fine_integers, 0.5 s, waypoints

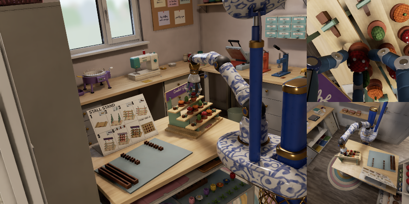R 664 -132 1019, 9 3 -100, -69 72 -5, 37, tips 0 -26 147, 24 13 147, -23 14 146. Base. Camera -786 1147 1661, 79 -51 -33, -57 -82 -10
66426,-13181,101853,-11379,28235,-147,3748,0,-2591,14701,2402,1343,14666,-2310,1357,14632,0,0,0

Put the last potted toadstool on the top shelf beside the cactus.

66612,-13203,101820,-11378,28224,-157,1832,0,-1280,14219,873,444,14080,-883,540,14040,44,35,3
